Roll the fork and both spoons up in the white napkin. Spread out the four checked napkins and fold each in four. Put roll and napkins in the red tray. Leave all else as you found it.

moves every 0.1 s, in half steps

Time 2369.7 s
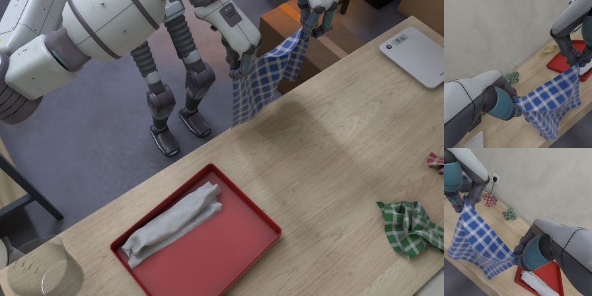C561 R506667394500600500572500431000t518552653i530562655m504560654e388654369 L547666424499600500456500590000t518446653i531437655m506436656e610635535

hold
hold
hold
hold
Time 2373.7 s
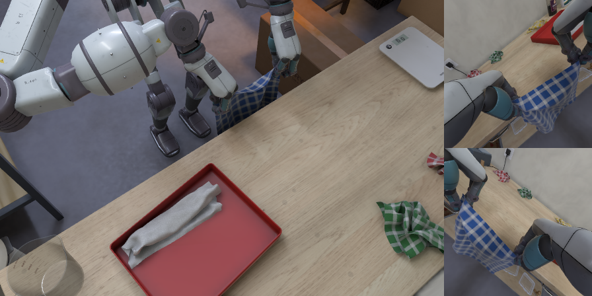C561 R495720408497600504572505431000t518552653i530562655m504560654e372678377 L537720439497600504456495590000t518446653i531437655m506436656e610661544

R516538475508502505500 L518538478507500507500
R525544464509500507500 L527544466507500507500
R530538457507500507500 L532538459507500507500e498504482
R534524455506500505500 L534526455506500505500
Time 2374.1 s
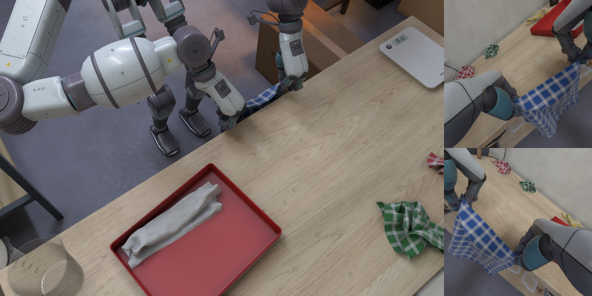C561 R500728400492599510571513431000t518552653i530562655m504560654e375680377 L543728432492599511457487589000t518446653i531436655m506436656e609663541

R535514453 L535514453
R535508451e521496494 L537508451500500500500
R537504449 L537504449
R539502447 L539502447
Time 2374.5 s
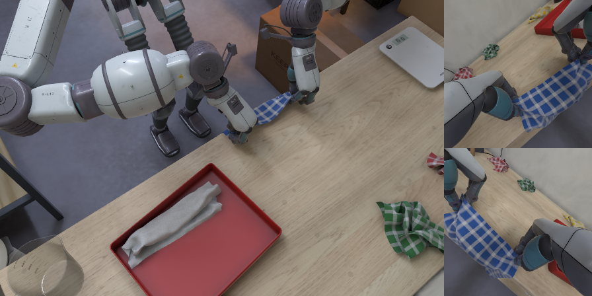C561 R508730390492599511571514431000t518552653i530562655m504560654e380680376 L550729421492599512457486589000t518446653i531436655m506436656e609663536

R541502446 L541504446e497496472
R542504442 L541504444
R544502442 L544502442
R544502442e535496493 L544502442
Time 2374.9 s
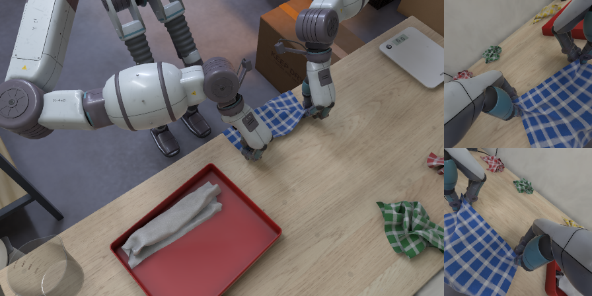C561 R516730378492599511571514431000t518552653i530562655m504560654e386681375 L559730409491599512457486589000t518446653i531436655m506436656e608663530

R544500440e537492493 L544502440
R544502438e537494493 L546502440
R544502440 L544502440
R544504442 L544502442e492498461
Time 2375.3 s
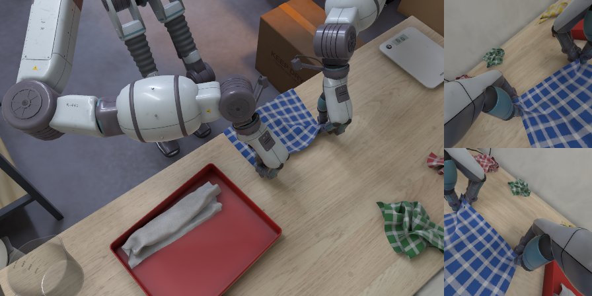C561 R526731365492599511571514431000t518552653i530562655m504560654e395680373 L568731397491599512457486589000t518446653i531436655m506436656e606663522

R544500442 L544500442e492494461
R541500444 L543500446
R539500447 L539502447
R537500449 L537500449
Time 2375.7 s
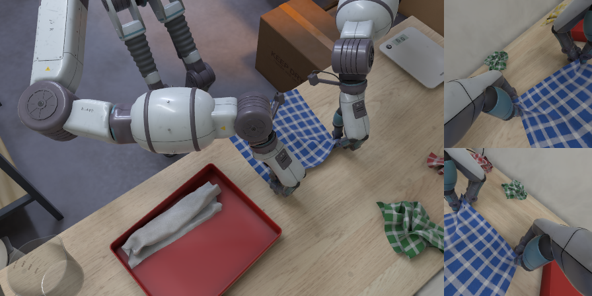C561 R534731353492599511571514431000t518552653i530562655m504560654e404680373 L577731385491599512457486589000t518446653i531436655m506436656e604663514

R537500451 L537500451
R532500455e536492499 L534500455e489496467
R530500461e534490499 L530502459
R527500464e530492499 L525500464
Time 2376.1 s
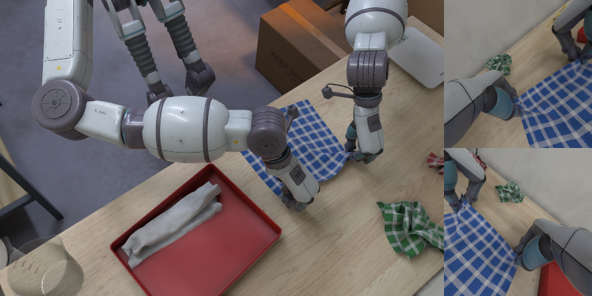C561 R541731344492599511571514431000t518552653i530562655m504560654e412678372 L584731375491599511457486589000t518446653i531436655m506436656e602662507

R523502468 L523502470
R519500474 L521500474
R516498481 L514498479
R509500489 L507500491
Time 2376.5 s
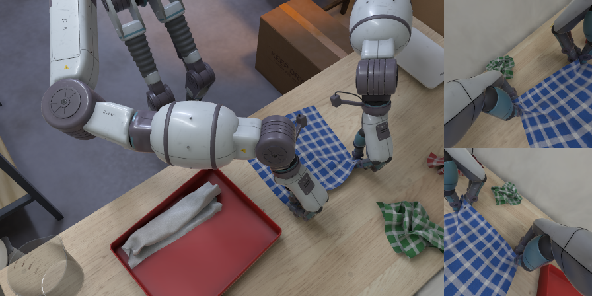C561 R545731339492599511571514431000t518552653i530562655m504560654e417678372 L588731370491599511457486589000t518446653i531436655m506436656e600663502

R502500496500500500500 L502500498500500500500
hold
L500500500
hold
hold
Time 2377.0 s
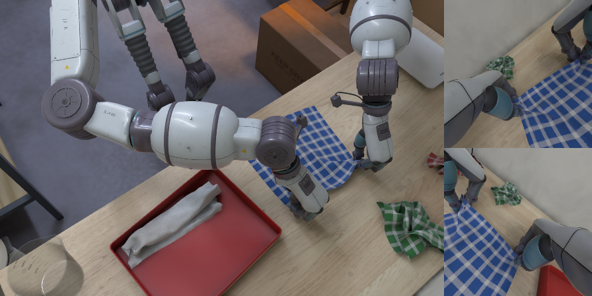C561 R545731339492599511571514431000t518552653i530562655m504560654e417678373 L588731370491599511457486589000t518446653i531436655m506436656e600663502

R500500500500502502500 L504500498502500500500
R500500500500504502500 L510502499504502498500
R502502500502506504500 L514502497504504498500
R502504500501508506500 L516502498504504500500
